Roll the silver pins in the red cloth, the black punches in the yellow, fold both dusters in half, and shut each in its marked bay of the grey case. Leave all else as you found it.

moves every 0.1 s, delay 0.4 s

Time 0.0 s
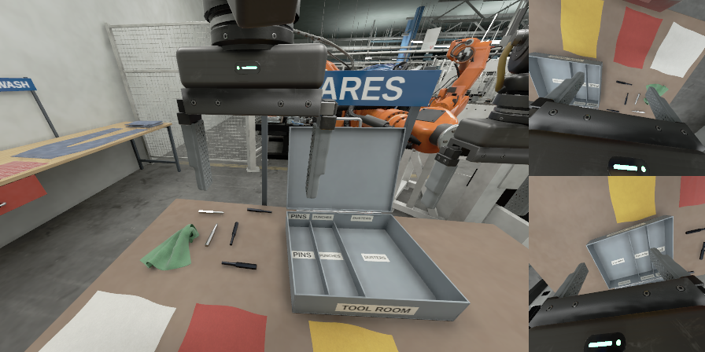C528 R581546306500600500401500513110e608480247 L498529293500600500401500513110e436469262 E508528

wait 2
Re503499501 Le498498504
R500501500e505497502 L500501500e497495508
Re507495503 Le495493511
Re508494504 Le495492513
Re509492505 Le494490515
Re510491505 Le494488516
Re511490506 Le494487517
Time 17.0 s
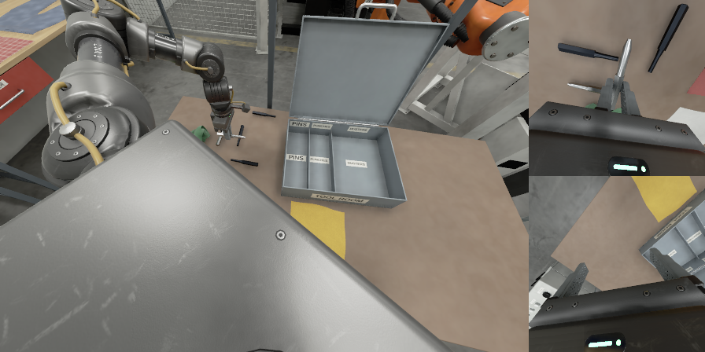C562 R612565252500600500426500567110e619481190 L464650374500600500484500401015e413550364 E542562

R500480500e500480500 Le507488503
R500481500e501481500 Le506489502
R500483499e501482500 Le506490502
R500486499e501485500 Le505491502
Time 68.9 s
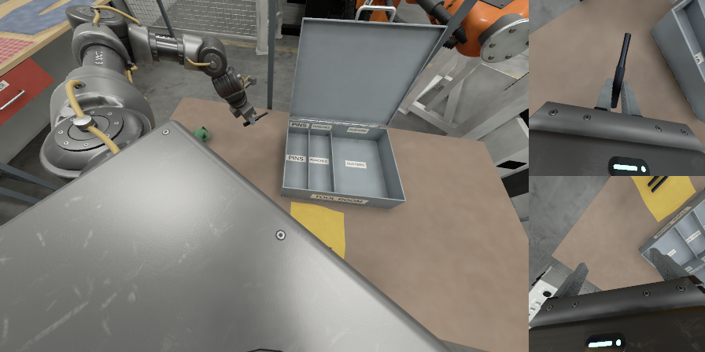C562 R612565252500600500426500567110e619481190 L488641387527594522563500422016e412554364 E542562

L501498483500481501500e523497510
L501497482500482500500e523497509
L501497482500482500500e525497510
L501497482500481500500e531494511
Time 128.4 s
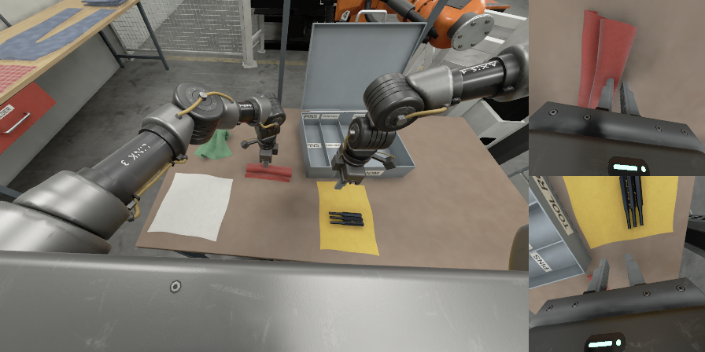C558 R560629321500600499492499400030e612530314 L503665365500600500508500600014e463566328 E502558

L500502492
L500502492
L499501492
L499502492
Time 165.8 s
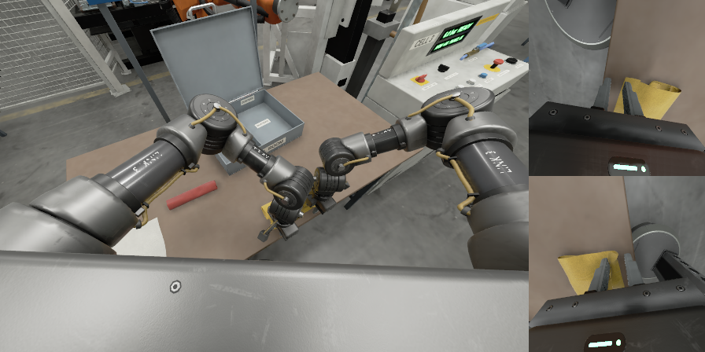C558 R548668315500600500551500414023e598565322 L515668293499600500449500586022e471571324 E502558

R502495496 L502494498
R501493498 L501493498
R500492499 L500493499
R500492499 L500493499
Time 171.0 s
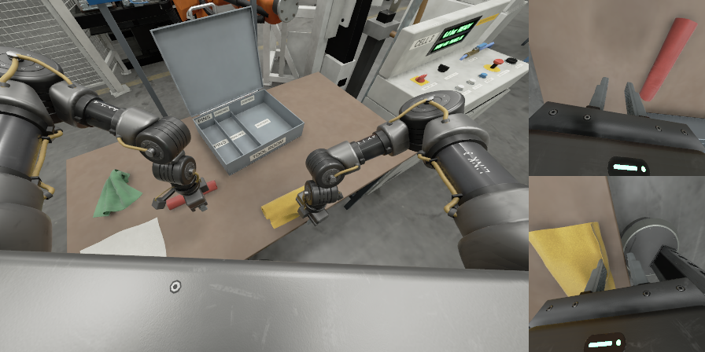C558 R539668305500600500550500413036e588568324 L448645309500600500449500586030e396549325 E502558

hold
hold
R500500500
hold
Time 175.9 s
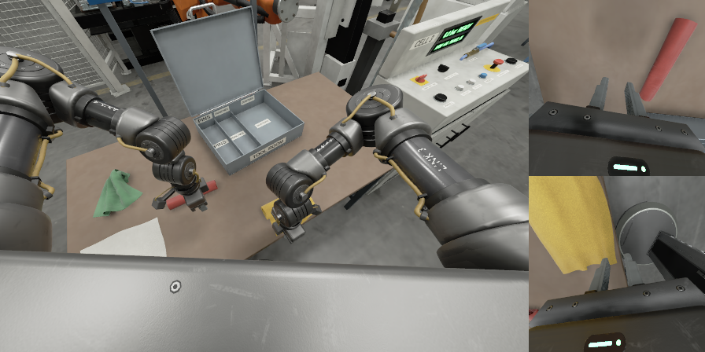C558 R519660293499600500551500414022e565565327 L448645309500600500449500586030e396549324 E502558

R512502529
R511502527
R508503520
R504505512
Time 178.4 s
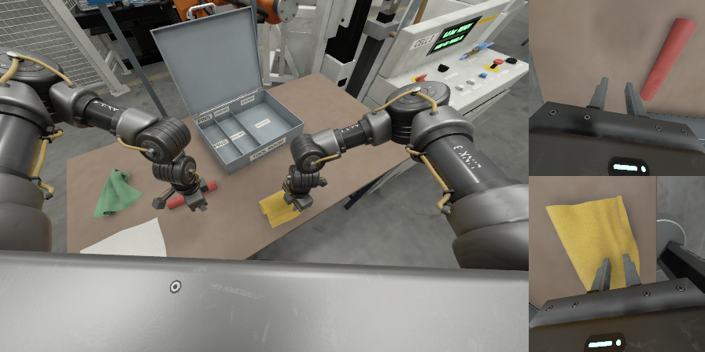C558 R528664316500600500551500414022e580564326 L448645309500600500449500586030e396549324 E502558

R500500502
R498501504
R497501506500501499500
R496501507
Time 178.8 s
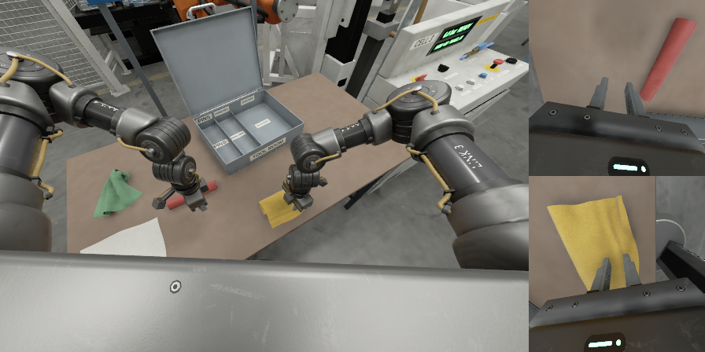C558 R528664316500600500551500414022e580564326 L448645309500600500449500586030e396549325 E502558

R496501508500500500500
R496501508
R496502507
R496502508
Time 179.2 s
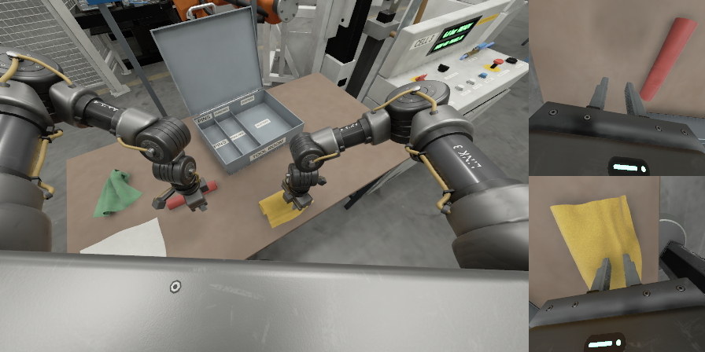C558 R527665318500600500550500413022e578564327 L448645309500600500449500586030e396549325 E502558

R496501508
R496501508
R496501507
R497501507
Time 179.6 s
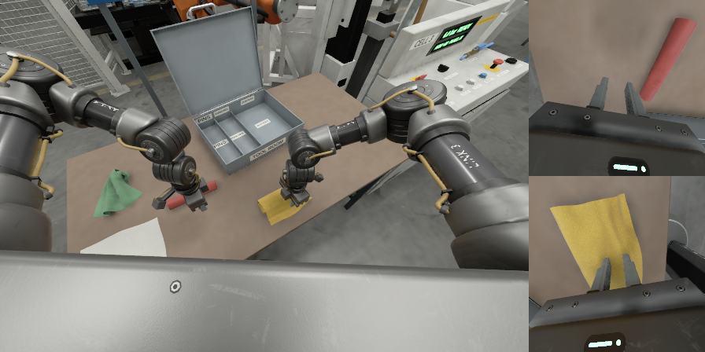C558 R526665321500600500550500414022e577564327 L448645310500600500449500586030e396549325 E502558

R497501508
R496501508
R496501508
R496501508
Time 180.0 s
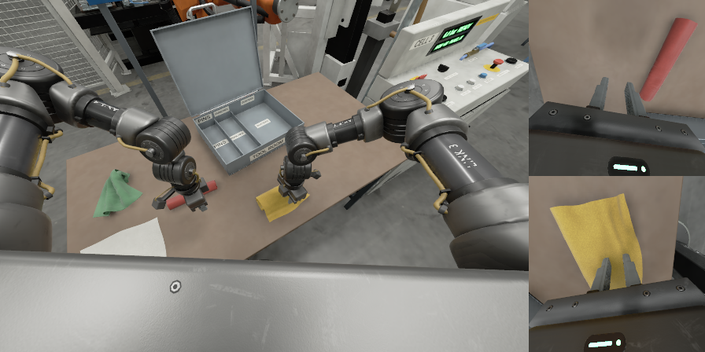C558 R524665324500600500550500414022e576564327 L448645309500600500449500586030e396549325 E502558

R496501508
R496502507
R496501508
R496501508
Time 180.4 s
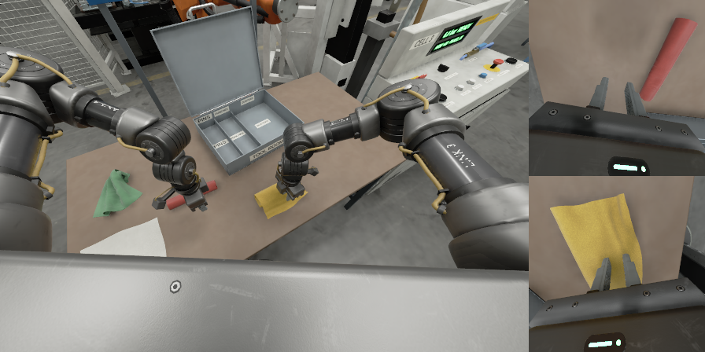C558 R522665327500600500550500414022e574564327 L448645309500600500449500586030e396549325 E502558

R496501508
R496501507
R496501508
R496501508
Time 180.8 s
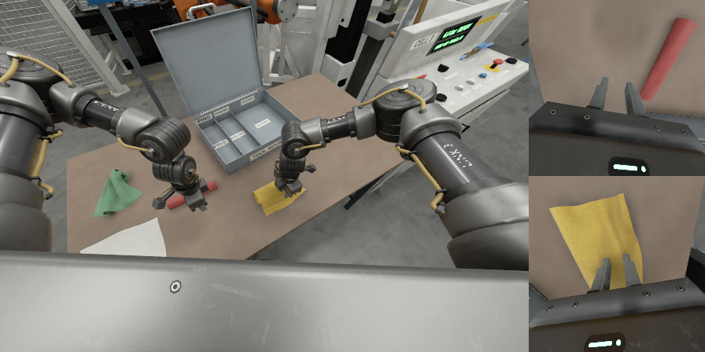C558 R521665331500600500550500414022e572564327 L448645310500600500449500586030e396549325 E502558

R496502508
R496501507
R496501508
R496501508
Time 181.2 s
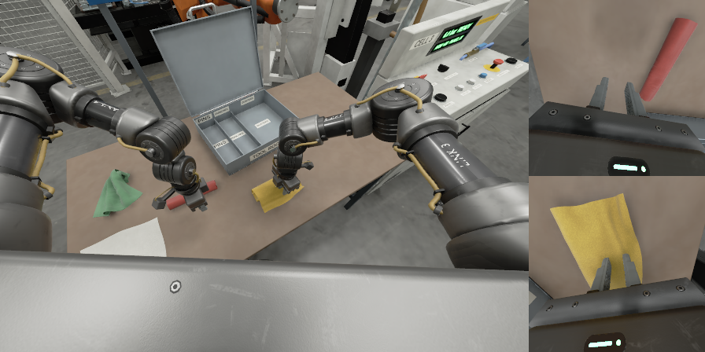C558 R519665334500600500550500414022e570564328 L448645310500600500449500586030e396549325 E502558

R496501508
R496502507
R496502508
R496501508
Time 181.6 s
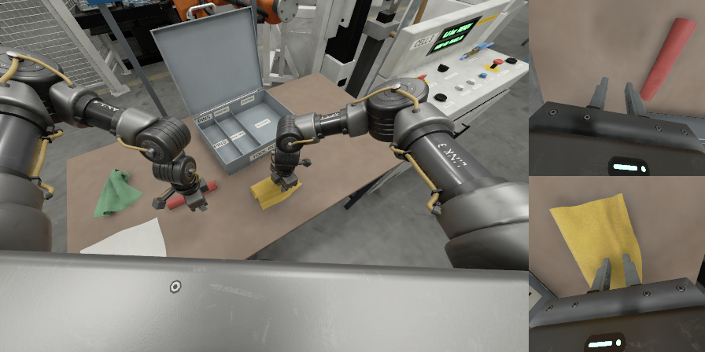C558 R518665337500600500550500414022e568564328 L448645310500600500449500586030e396549325 E502558

R496501508
R496502508
R497503508
R496501508
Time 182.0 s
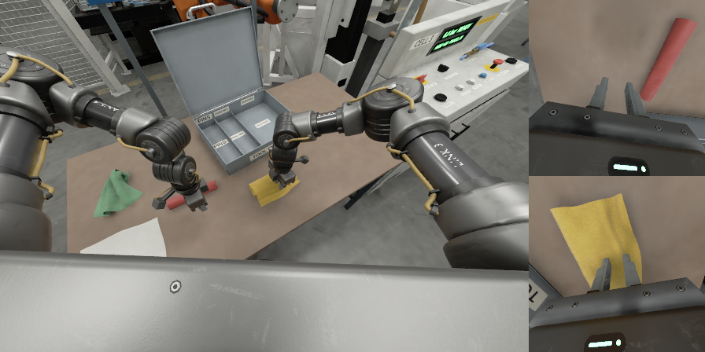C558 R516665340500600500550500414022e566564328 L448645310500600500449500586030e396549325 E502558

R497499506
hold
R500499500
hold
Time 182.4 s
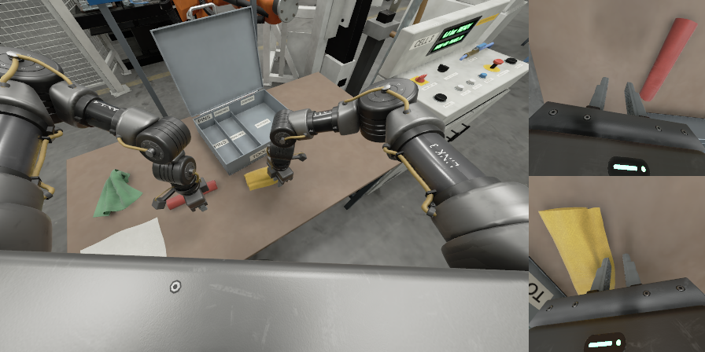C558 R514665343500600500550500414022e564564327 L448645309500600500449500586030e396549325 E502558

hold
R499494501500500500497
R499489503
R497487506500501500500
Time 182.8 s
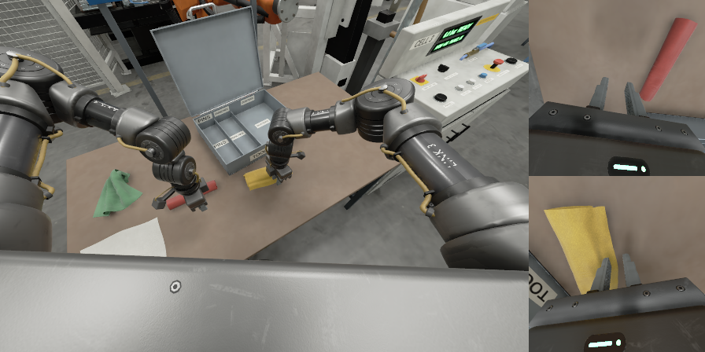C558 R514665344500600500550500414022e563564328 L448645310500600500449500586030e396549325 E502558

R496490509500503500496
R493494514500505500500
R491497517500505500500
R490499518500506500500
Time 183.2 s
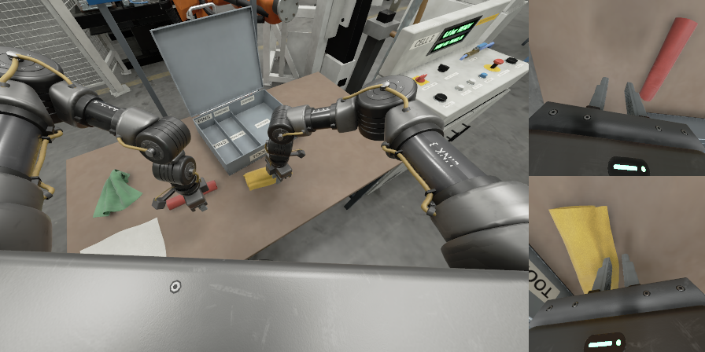C558 R513662345500600500550500414019e563561328 L448645309500600500449500586030e396549325 E502558

R491500517500506500500
R494502512501504500500
R497505506501502500500
R500506502
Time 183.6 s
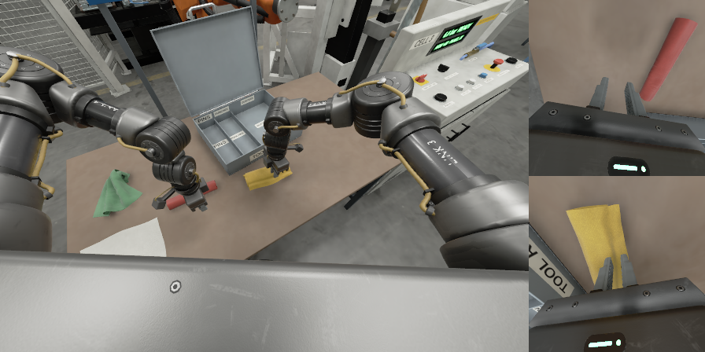C558 R510659351500600500544500410015e558561327 L448645309500600500449500586030e396549325 E502558

R501506500
hold
R500501500
hold
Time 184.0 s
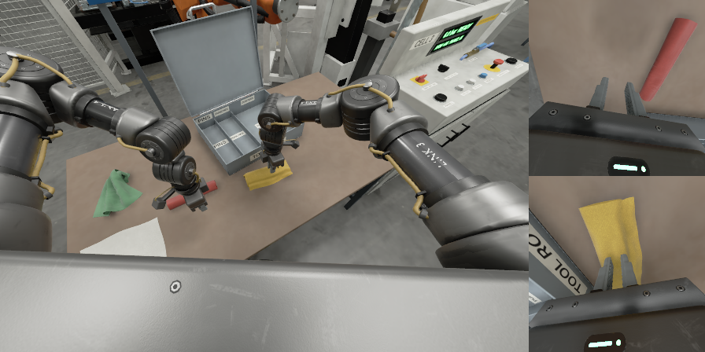C558 R508661355500600500539500408015e554563327 L448645309500600500449500586030e396549325 E502558

hold
hold
R500501500
R500502500
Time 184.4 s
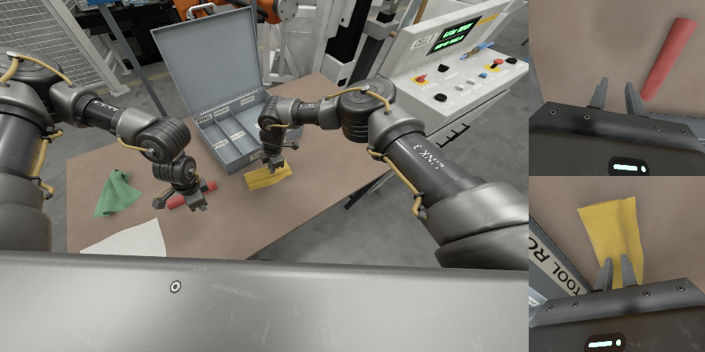C558 R508662355500600500539500408015e554564327 L448645309500600500449500586030e396549325 E502558

R500503499
R500503499
hold
R500502500
R500503500
R500503500
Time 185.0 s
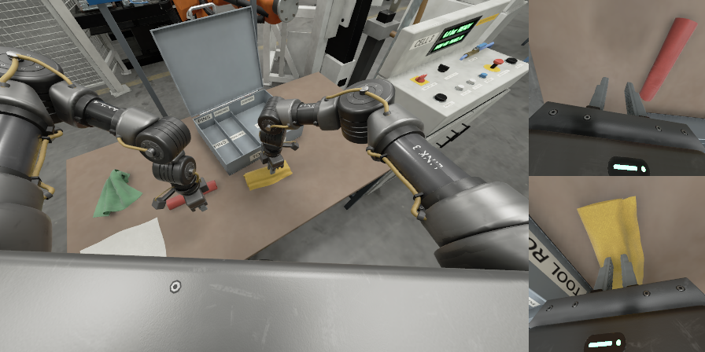C558 R508663355500600500540500408015e554564327 L448645309500600500449500586030e396549325 E502558

R500502500500500500497
R500502499
R500503499
R500500500
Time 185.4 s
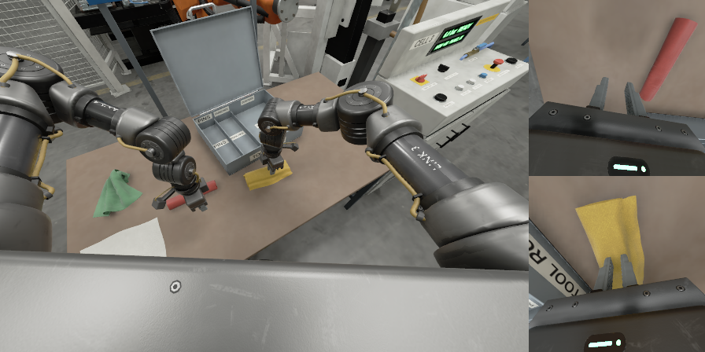C558 R508664355500600500539500408015e553565326 L448645309500600500449500586030e396549325 E502558

hold
hold
hold
R500500500500500500503
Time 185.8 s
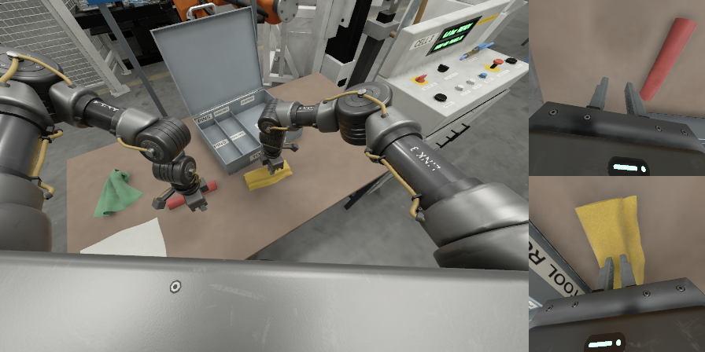C558 R508664356500600501539501408013e553565327 L448645310500600500449500586030e396549325 E502558

hold
hold
R500500499499500500497
R500501499
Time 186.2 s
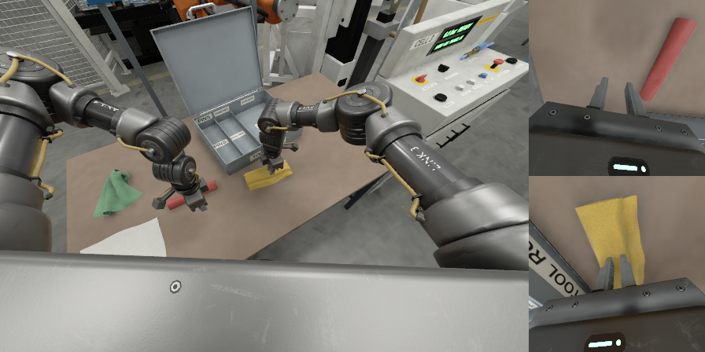C558 R508664355500600500540500408012e553565326 L448645309500600500449500586030e396549325 E502558

R500502501
R499501504
R497502506
R497502507
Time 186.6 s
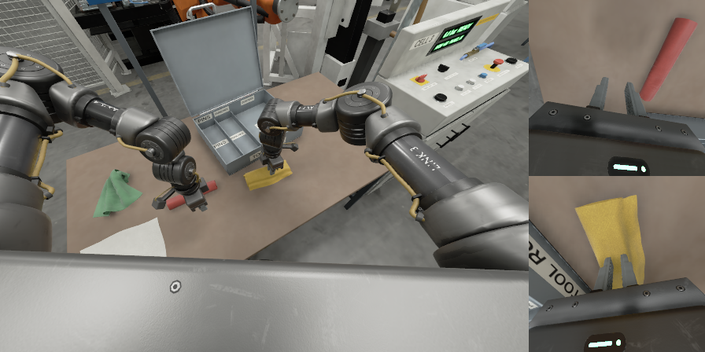C558 R508664355500600500540500408014e553565326 L448645309500600500449500586030e396549325 E502558

R497502508
R497502508500500500503
R497502507500500500503
R497502507
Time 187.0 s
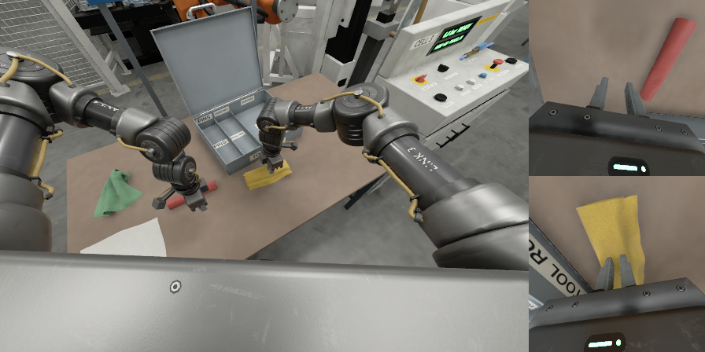C558 R507664357500600500539500408012e550566326 L448645310500600500449500586030e396549325 E502558

R497502507500500500497
R497502506
R497502507
R497502507
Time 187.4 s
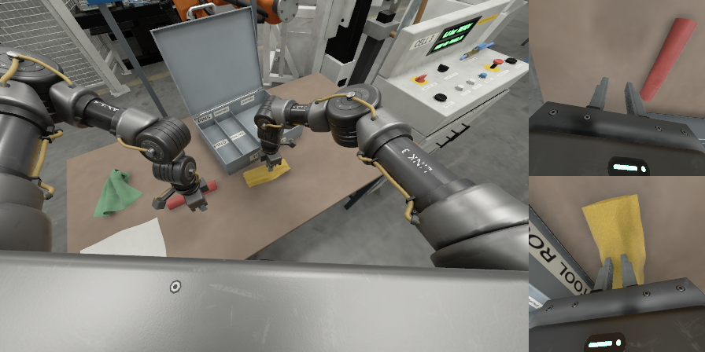C558 R506664360500600500539500408015e547566325 L448645310500600500449500586030e396549325 E502558

R497502507
R497502507
R496502507
R497502507500500500503
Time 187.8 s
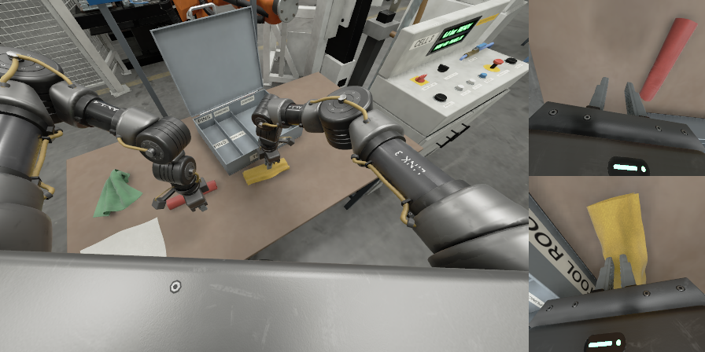C558 R505664363500600500539500408012e543567324 L448645310500600500449500586030e396549325 E502558

R497501505500500500503
R499501503500500500503
hold
hold
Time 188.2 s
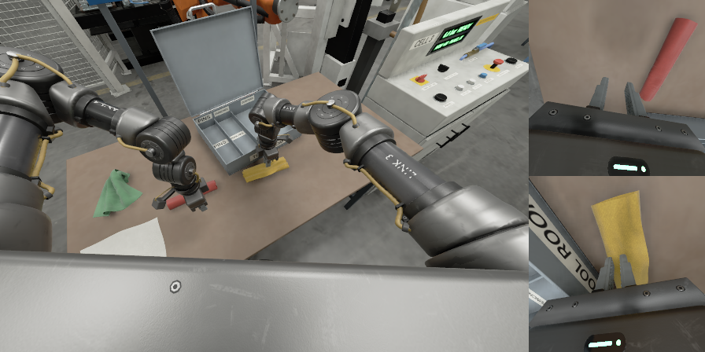C558 R503664366500600500539500408012e537568322 L448645309500600500449500586030e396549325 E502558

hold
hold
hold
hold
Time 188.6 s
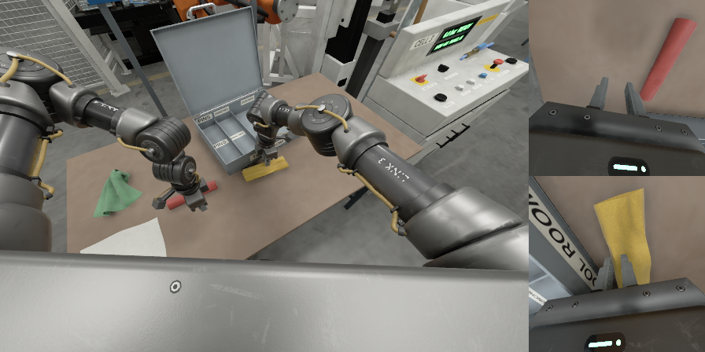C558 R503665367500600499539499408016e535569322 L448645310500600500449500586030e396549325 E502558

hold
R500494500
R500487500
R501483499
R502483496500499500503
R505484493500493500500
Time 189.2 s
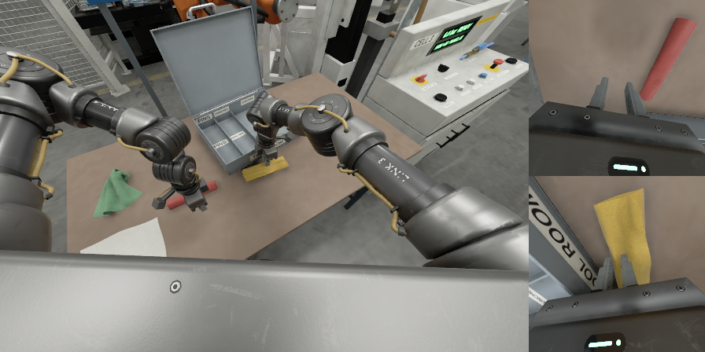C558 R503664367500600499539499408015e536568322 L448645309500600500449500586030e396549325 E502558

R507485487500486500505
R509485483500482500500
R510486482500481500500
R510486481499481500500
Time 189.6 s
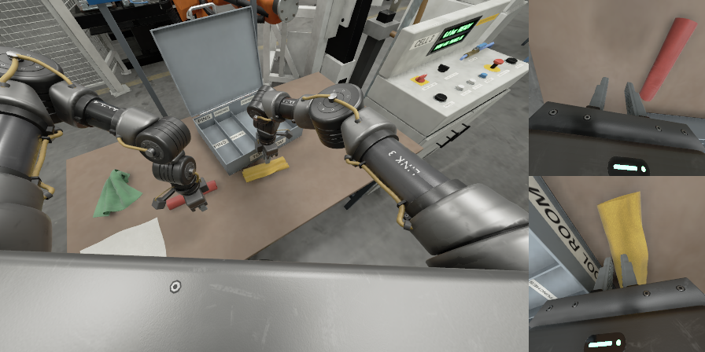C558 R503658366500600500541500409017e542562325 L448645309500600500449500586030e396549325 E502558

R510486480499481500505
R510487481500481500500
R510487481500481500500
R510486481500481500500e517481501
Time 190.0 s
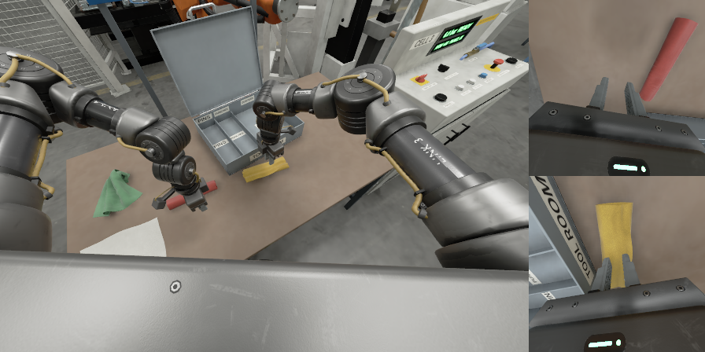C558 R507652359500600500563500422020e553554328 L448645309500600500449500586030e396549325 E502558

R510487480499482500505e515482500
R510487481499482500500e516483500
R509488482500482500500
R506492489500489500500
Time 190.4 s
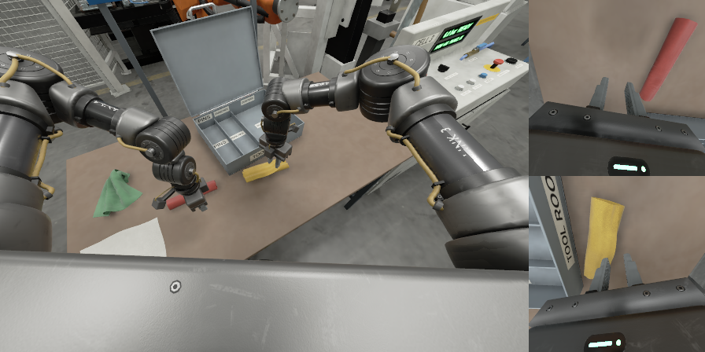C558 R511646351500600501582500443025e562547328 L448645309500600500449500586030e396549325 E502558

hold
hold
hold
hold
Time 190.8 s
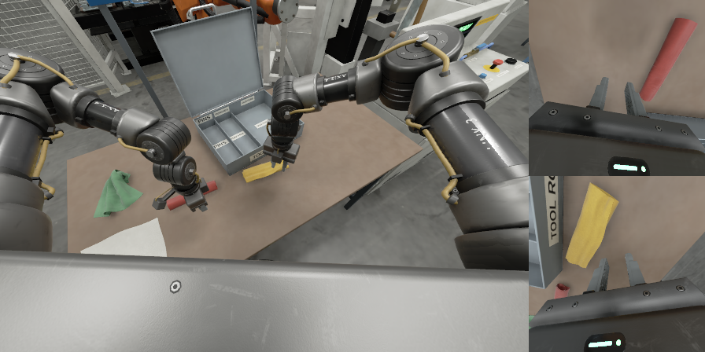C558 R515641344500600501594501466030e567542328 L448646309500600500449500586030e396549325 E502558

hold
B500500505
B500500512
B500500522
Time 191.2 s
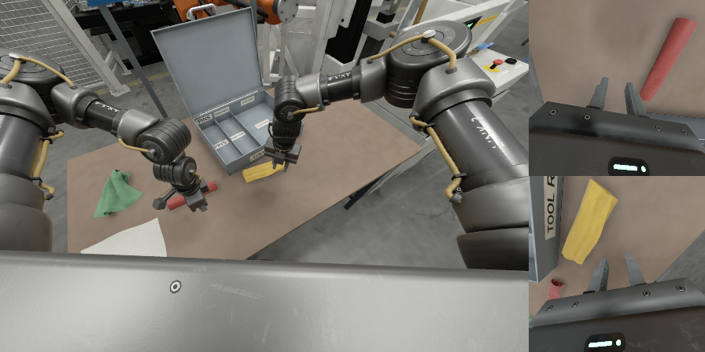C558 R515641343500600500594500466030e567542328 L448646309500600500449500586030e396549324 E502558

R498499500500499500500 B500500531
B500500540
L498500499 B500500547
R499500500 B500500555
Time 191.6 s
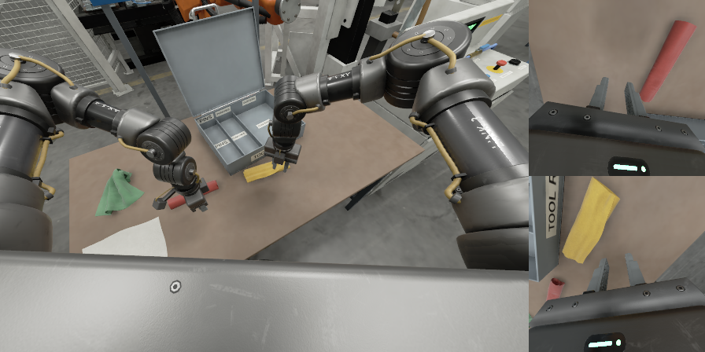C558 R515641343500600500594500466030e566542329 L448646309500600500449500586030e394549324 E502558

B500500562
B500500568
B500500573
R499500499 B500500575
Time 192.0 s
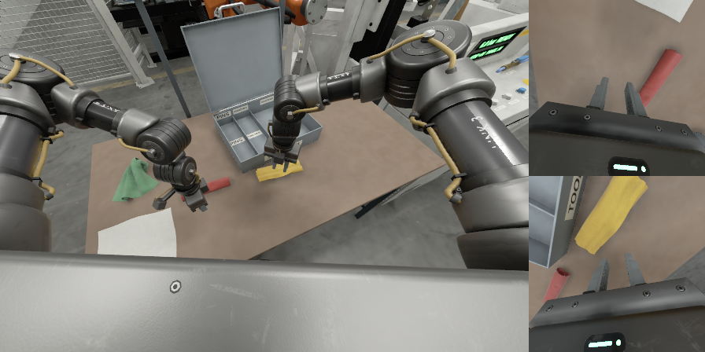C558 R515641343500600500594501467030e564542330 L447646309500600500449500586030e393549322 E502558

B500500580
B500500581
B500500584
B500500582
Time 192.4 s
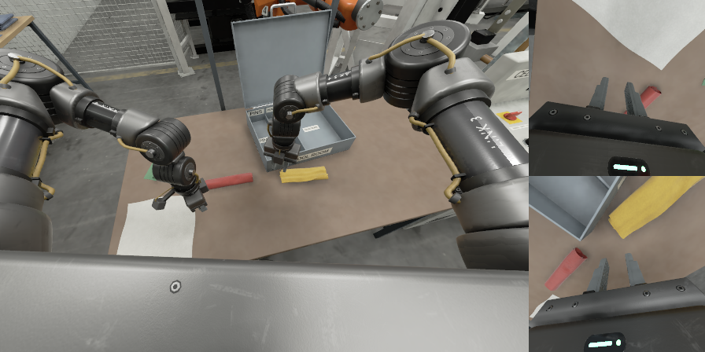C558 R515641343500600500594500467030e563542330 L447646309500600500449500586030e392549321 E502558

B500500581
B500500579
B500500576
B500500573
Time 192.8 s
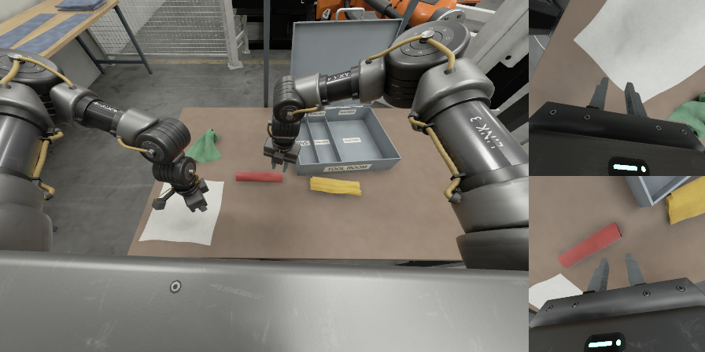C558 R515641343500600500594500467030e563542330 L447646309500600500449500586030e392549321 E502558

B500500568
B500500563
B500500556
B500500549
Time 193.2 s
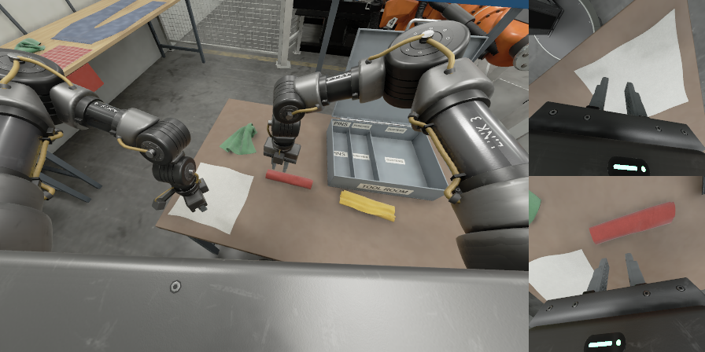C558 R515641343500600500594500467030e564542330 L447646309500600500449500586030e393549322 E502558

B500500541
B500500532
R502500500 B500500524
B500500515
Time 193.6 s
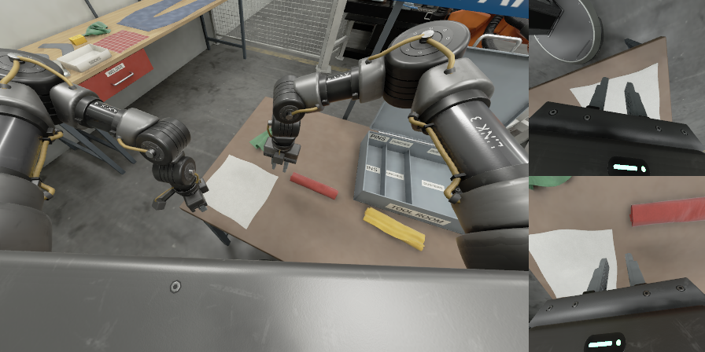C558 R515641343500600500594500467030e565542329 L448646309500600500449500586030e394549323 E502558

R502500500 L502500500
hold
hold
hold
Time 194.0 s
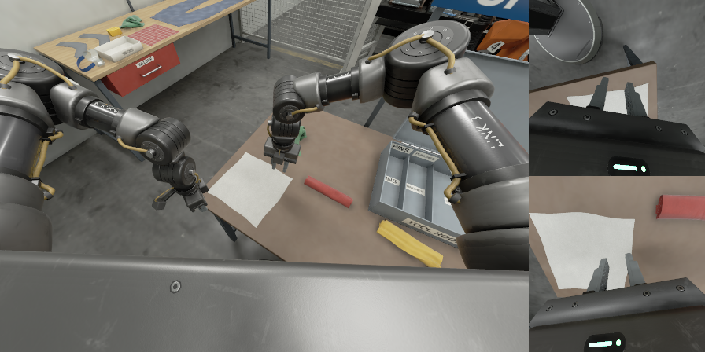C558 R515641343500600500594500467030e567542328 L448646309500600500449500586030e395549324 E502558

hold
hold
R498503497500493500500 L504502509500507500500
R497506495500486500500 L508504518500514500500
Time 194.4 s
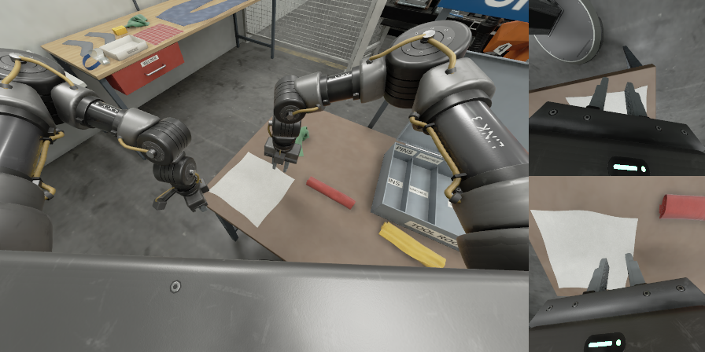C558 R515641343500600500594500467030e567542328 L448646309500600500449500586030e396549325 E502558

R497507494500483500500 L510505522500517500500
R496506494500482500500 L510505522500517500500
R496507493500482500500 L510504522500517500500
R496507493500482500500 L510504521500517500500
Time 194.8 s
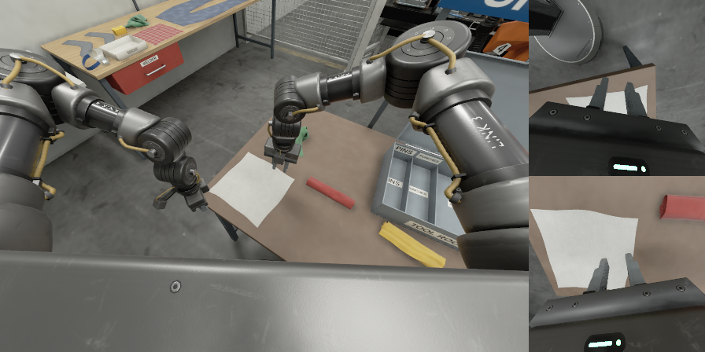C558 R515642343500600500596500473030e566543328 L449647312500600500455500589030e397550325 E502558

R496506493500483500500 L510505521500517500500
R496506493500483500500 L510505522501517500500
R497507493500483500500 L510504522501517500500
R496507493500482500500e497501501 L510504522500517500500e513498505
